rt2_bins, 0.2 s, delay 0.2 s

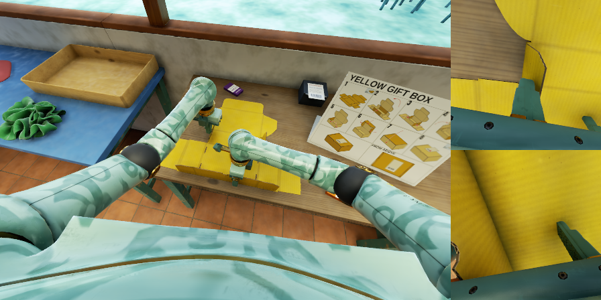R 385 -17 14, 1 0 -100, 99 -14 1, 90. L 547 120 64, 1 0 -100, -21 -98 0, 0. Base. Head 6 59. Camera 117 7 620, 52 5 -85, 10 -100 0

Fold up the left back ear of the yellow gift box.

0 128 128 128 128 128 128 47 127 118 112 129 128 99 254 128 128 128 128 128
